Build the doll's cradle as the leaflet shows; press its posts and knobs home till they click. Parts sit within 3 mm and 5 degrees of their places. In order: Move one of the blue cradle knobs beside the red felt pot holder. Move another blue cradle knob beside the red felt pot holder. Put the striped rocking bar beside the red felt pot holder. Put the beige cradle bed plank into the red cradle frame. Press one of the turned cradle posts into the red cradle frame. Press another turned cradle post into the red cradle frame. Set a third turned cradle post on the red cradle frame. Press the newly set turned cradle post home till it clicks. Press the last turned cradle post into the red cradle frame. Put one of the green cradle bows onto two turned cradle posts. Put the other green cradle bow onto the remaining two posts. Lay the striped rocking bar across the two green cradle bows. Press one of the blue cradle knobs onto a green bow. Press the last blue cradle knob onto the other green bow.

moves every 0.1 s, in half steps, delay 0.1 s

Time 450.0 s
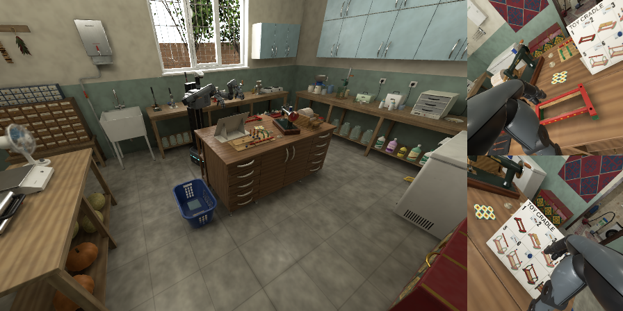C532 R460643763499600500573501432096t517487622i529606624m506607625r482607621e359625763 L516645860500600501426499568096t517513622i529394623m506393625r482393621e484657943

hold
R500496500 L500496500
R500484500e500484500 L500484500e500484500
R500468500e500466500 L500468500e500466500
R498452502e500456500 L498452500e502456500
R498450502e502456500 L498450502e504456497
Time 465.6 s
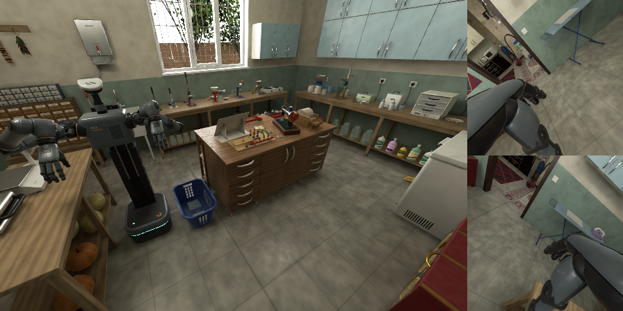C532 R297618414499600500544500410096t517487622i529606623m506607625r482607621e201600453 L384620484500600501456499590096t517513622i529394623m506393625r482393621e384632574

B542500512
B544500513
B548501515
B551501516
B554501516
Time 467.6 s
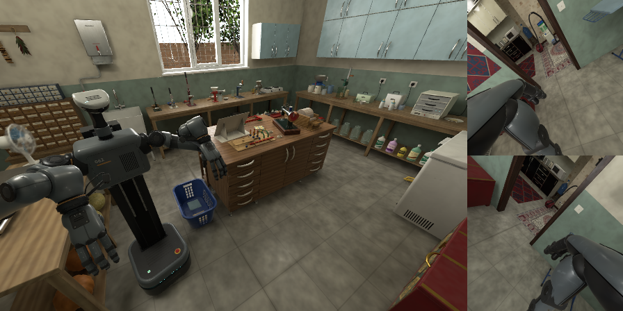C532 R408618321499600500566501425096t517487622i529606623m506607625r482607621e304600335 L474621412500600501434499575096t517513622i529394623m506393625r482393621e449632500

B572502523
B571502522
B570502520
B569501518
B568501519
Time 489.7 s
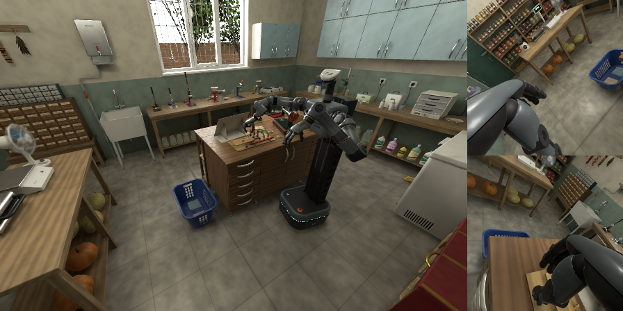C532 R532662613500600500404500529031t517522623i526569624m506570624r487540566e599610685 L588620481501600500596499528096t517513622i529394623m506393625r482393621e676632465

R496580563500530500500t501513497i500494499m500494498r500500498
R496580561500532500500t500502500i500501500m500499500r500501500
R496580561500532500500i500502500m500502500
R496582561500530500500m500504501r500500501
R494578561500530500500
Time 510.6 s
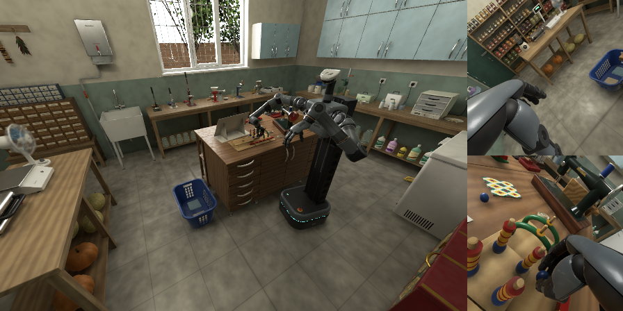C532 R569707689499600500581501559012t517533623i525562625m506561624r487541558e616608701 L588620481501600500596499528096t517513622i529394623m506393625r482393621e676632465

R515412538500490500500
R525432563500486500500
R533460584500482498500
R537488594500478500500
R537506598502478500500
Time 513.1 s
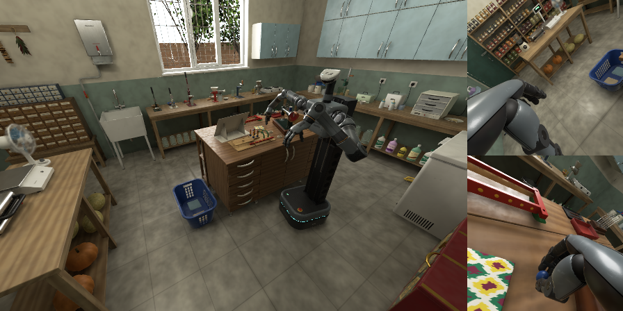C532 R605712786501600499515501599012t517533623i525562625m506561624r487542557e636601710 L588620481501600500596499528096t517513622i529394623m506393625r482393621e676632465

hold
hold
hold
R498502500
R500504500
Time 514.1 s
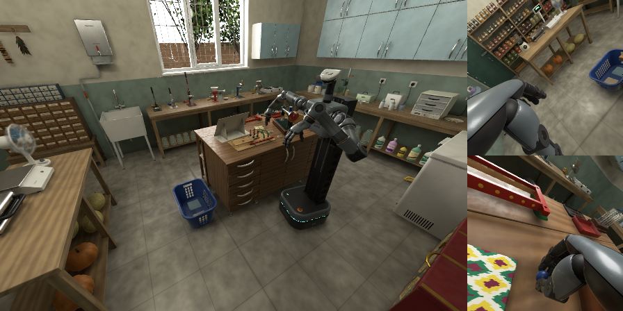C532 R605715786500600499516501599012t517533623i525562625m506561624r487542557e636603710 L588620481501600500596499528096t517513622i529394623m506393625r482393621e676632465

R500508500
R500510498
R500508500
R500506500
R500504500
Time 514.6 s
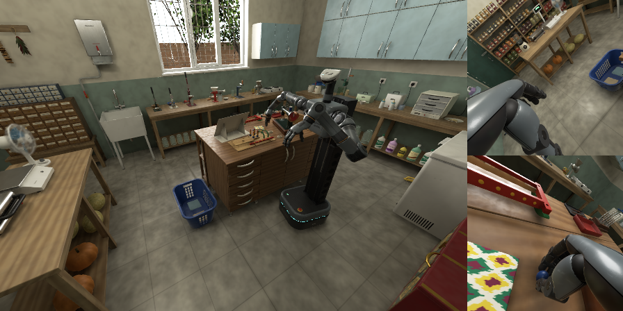C532 R605717786500600499516501599012t517533623i525562625m506561624r487542557e635605710 L588620481501600500596499528096t517513622i529394623m506393625r482393621e676632465

R500506500
R500506500
R500506500
R500500500
hold
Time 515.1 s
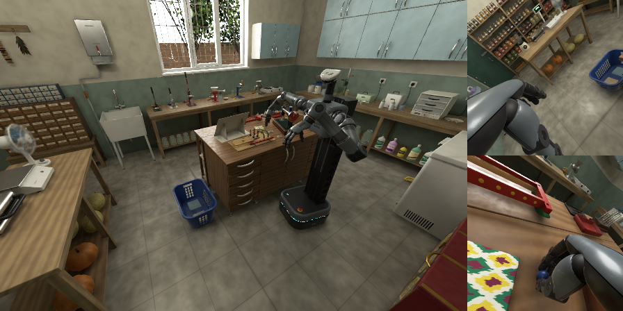C532 R605718786500600499516501599012t517533623i525562625m506561624r487542557e635607710 L589620481501600500596499528096t517513622i529394623m506393625r482393621e676632465

hold
hold
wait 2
Rt503518494i499488496m500491496
Rt500502500i500499500m500499500
Rt500499500i500501500m500501500
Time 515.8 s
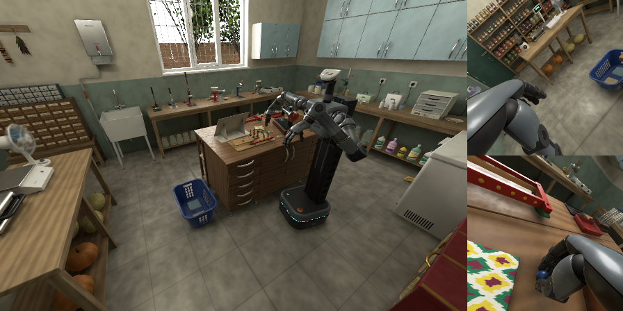C532 R605718786500600499516501599013t517532623i525562625m506561624r487542557e635606710 L588620481501600500596499528096t517513622i529394623m506393625r482393621e676632465

Rt500499500i500502500m500502500
Ri500502500m500502500
Rt500498500i500502500m500502500
Rt500492500i501507500m500508500r500499503
Rt500490500i501508500m500509500r500499505
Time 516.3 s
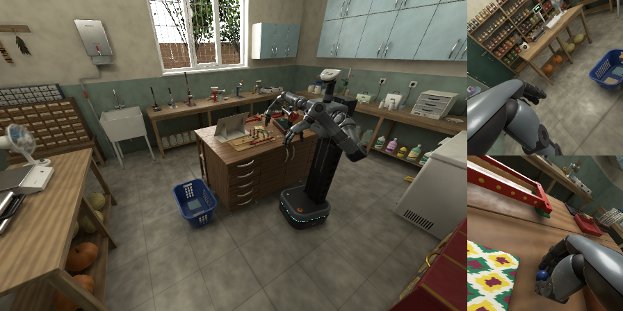C532 R605718786500600499516501599019t517529624i525566625m506564625r487542557e635606710 L588620481501600500596499528096t517513622i529394623m506393625r482393621e676632465

Rt500494500i501505500r500499505
Rr500499506
hold
Rr500500503
Rr500500502
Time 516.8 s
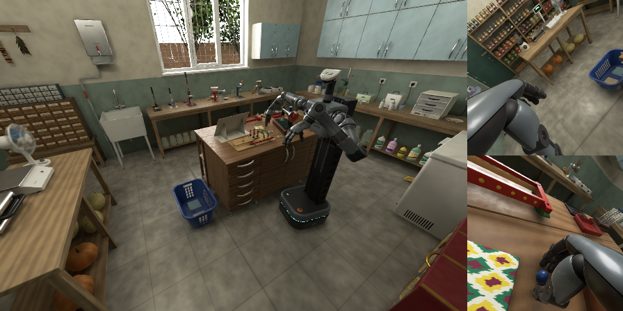C532 R605718786500600499516501599034t517521624i526572625m506573625r487540566e635606710 L588620481501600500596499528096t517513622i529394623m506393625r482393621e676632465

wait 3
R500492500
R500474500
R496456488500498500500
R492446467500494500500
R486448439500490500500
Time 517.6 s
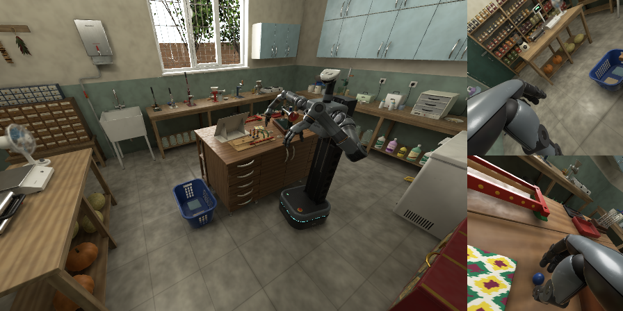C532 R604713786500600499515501599034t517521624i526572625m506573625r487540567e636601710 L588620482501600500596499528096t517513622i529394623m506393625r482393621e676632465

R477454416498486500500
R473462405498484500500
R473464401500484500500
R473466401500484498500
R473466401498484498500
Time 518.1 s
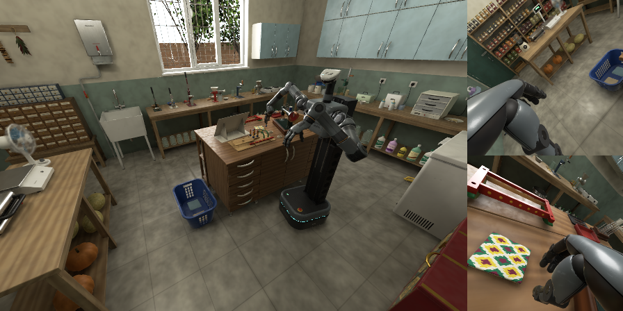C532 R599701765499600500503500600034t517521624i526572625m506573625r487540567e643583706 L588620481501600500596499528096t517513622i529394623m506393625r482393621e676632465

R473466401498484498500
R473464401498482498500
R473464401500482500500e527472488
R473466403500484500500
R473466403498484498500
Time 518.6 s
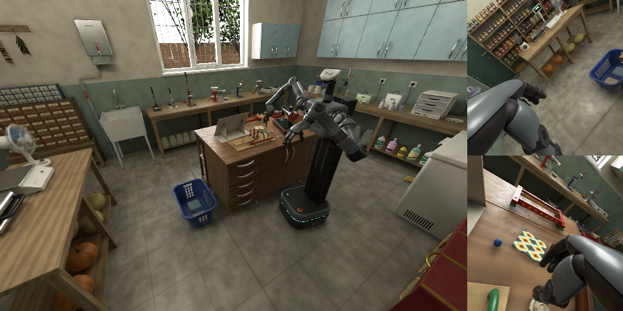C532 R592691738500600500487500599034t517521624i526572625m506573625r487540567e649573702 L588620481501600500596499528096t517513622i529394623m506393625r482393621e676632465

R473466403498484498500
R473466403500484500500
R473466403500484500500
R473464403498484500500
R473464403498482498500
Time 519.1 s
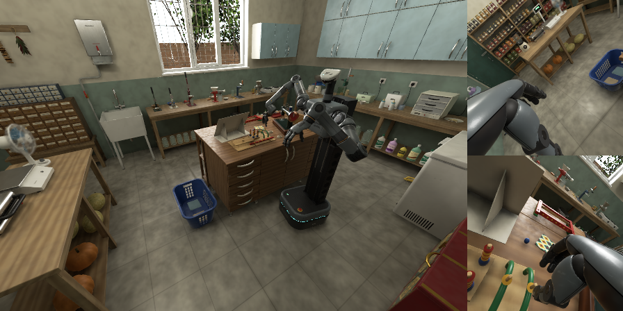C532 R585681712499600500473499596034t517521624i526572625m506573625r487540567e653569700 L588620481501600500596499528096t517513622i529394623m506393625r482393621e676632465

R473466405500482498500
R473468403500484500500e489520511
R473478403500484500500
R471494401500484500500
R474522413498484500500
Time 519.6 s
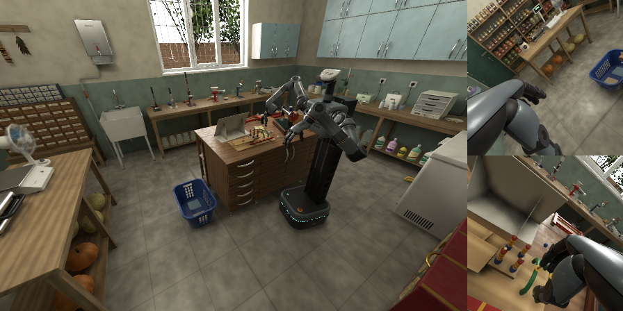C532 R578673686500600500458499591034t517521624i526572625m506573625r487540567e650572702 L588620481501600500596499528096t517513622i529394623m506393625r482393621e676632465

R481558434498488500500
R486586457500492500500
R493598479
R499594494
R502580500
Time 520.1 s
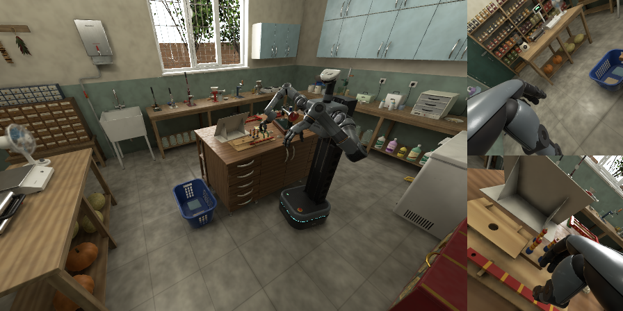C532 R574689670500600500450500586034t517521624i526572625m506573625r487540567e632590706 L588620481501600500596499528096t517513622i529394623m506393625r482393621e676632465

R500562502
R500546502
R500528500
R502512500
hold
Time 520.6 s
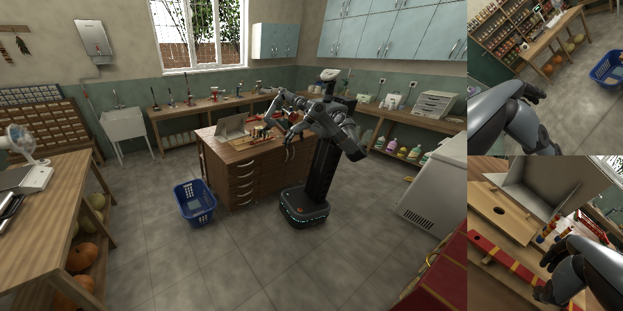C532 R574704670500600500450500586034t517521624i526572625m506573625r487540567e626601706 L588620481501600500596499528096t517513622i529394623m506393625r482393621e676632465

hold
hold
R496510501
R494520501498502498500
R496526501
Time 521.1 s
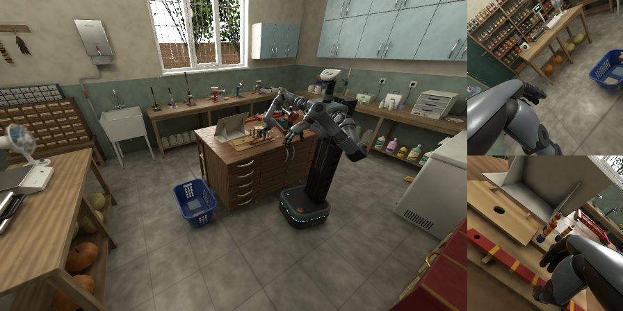C532 R574705670499600500450499586034t517521624i526572625m506573625r487540567e626602706 L588620481501600500596499528096t517513622i529394623m506393625r482393621e676632465

R498526502
R500524502
R500520502
R500512500
hold
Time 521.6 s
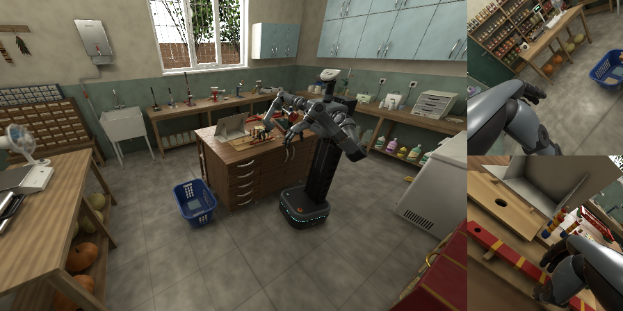C532 R573712670500600499450501587034t517521624i526572625m506573625r487540567e624606705 L588620481501600500596499528096t517513622i529394623m506393625r482393621e676632465

hold
hold
Rt500505500i499494500m500495500
hold
Rt500505500i499494500m500495500
Rt500504500i499494500m500495500
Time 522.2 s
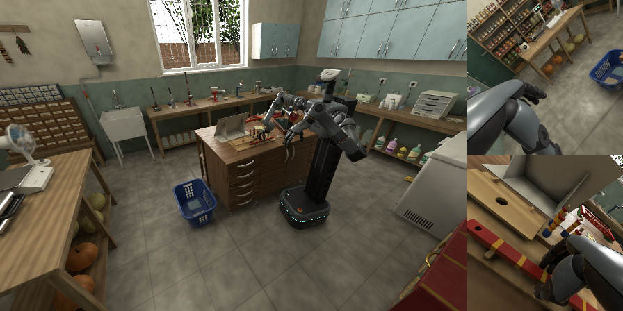C532 R573712670500600499450501587026t517526624i525567625m506568625r487540567e624607705 L588620481501600500596499528096t517513622i529394623m506393625r482393621e676632465

Rt500504500i499494500m500495500
Rt500504500i499493500m500495500
Rt500499500i500498499m500495500
Rt500499500m500495500
Rt501506499i500494499m500498499
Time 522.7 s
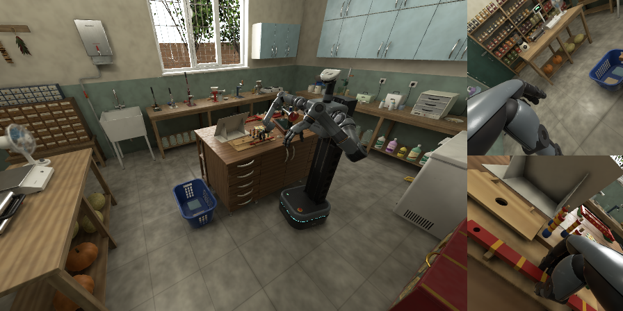C532 R573712670500600499450501587018t516527624i525561625m506561625r487540567e624607705 L588620481501600500596499528096t517513622i529394623m506393625r482393621e676632465

Rt502518495i499490497m500495497r500500498
Rt503527491i499486496m500491495r500500497
Rt503528490i499485495m500490495r500500497
Rm500489495r500500497
Ri499485494r500500497
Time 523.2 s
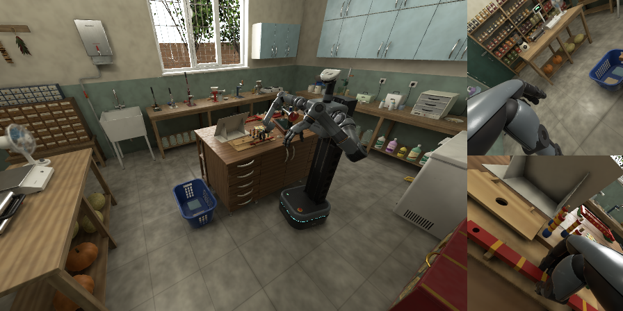C532 R573712670500600499450501587014t516529623i525560625m506561624r487540564e624607705 L588620481501600500596499528096t517513622i529394623m506393625r482393621e676632465

Rr500500497
Rr500500497
hold
R500490500r500501497
R500472500
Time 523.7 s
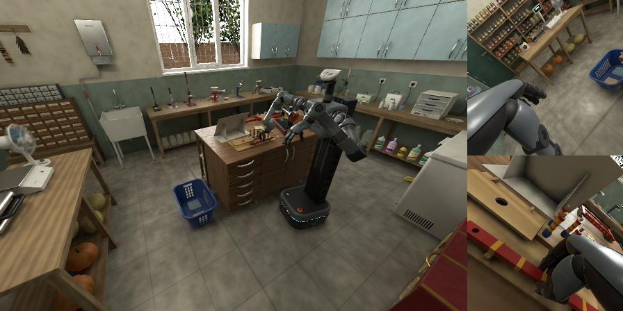C532 R573712670500600499450501587014t516529623i525560625m506560624r487540559e624607705 L588620481501600500596499528096t517513622i529394623m506393625r482393621e676632465

R500448502
R503426506t504527490r500501499
R507416519
R509414539
R514426561
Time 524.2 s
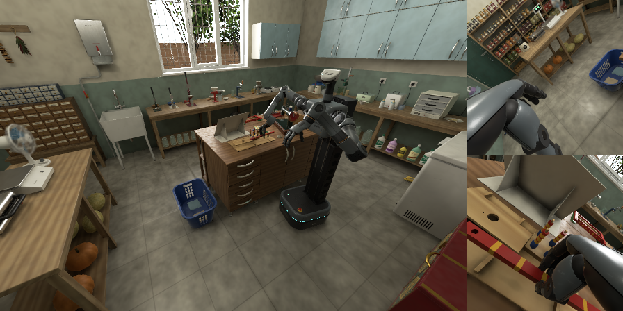C532 R574695673500600499450501587014t516529623i525560625m506560624r487542557e630595706 L588620481501600500596499528096t517513622i529394623m506393625r482393621e676632465

R519444580
R521464594e564432481
R521480600502502500500
R522488604
R524494604
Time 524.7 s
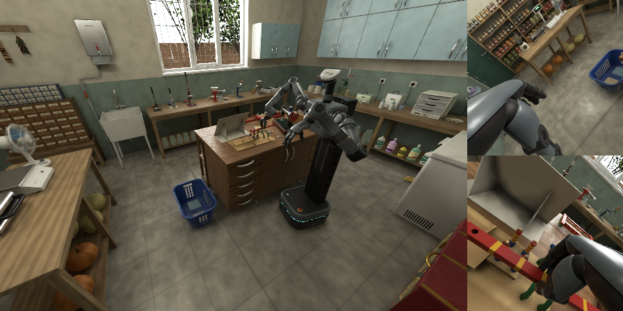C532 R578684697500600500451500587014t516530623i525560625m506561624r487542557e647574703 L589620481501600500596499528096t517513622i529394623m506393625r482393621e676632465

R522494604
R522494604502500502500
R522492604
R524494602500502502500
R524496604
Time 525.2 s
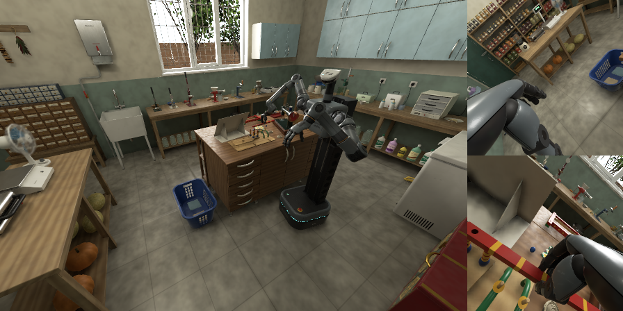C532 R584683725500600501451499587014t516530623i525560625m506561624r487542557e653566698 L588620481501600500596499528096t517513622i529394623m506393625r482393621e676632465

R522500604
R521516600502500502500
R520540592
R516562575502502500500
R511578551
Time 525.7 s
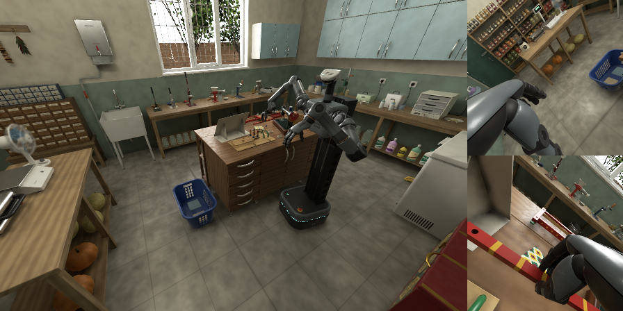C532 R590689751499600501451499587014t516530623i525560625m506561624r487542557e649570700 L589620481501600500596499528096t517513622i529394623m506393625r482393621e676632465

R506584527
R501576510t505527490r500501499
R500560502
R500544498
R500526498
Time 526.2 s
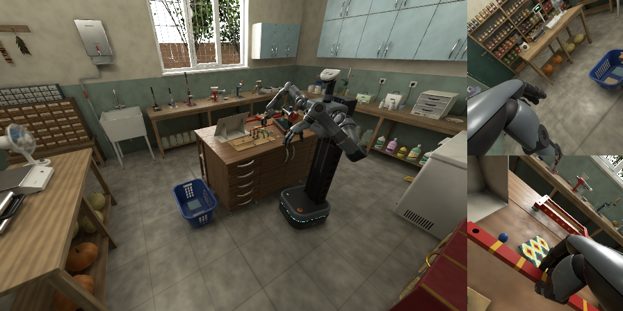C532 R591708757500600501452499588014t516530623i525560625m506560624r486543556e641584707 L588620482501600500596499528096t517513622i529394623m506393625r482393621e676632465

R500512498
hold
hold
hold
hold
R500502500498500500500
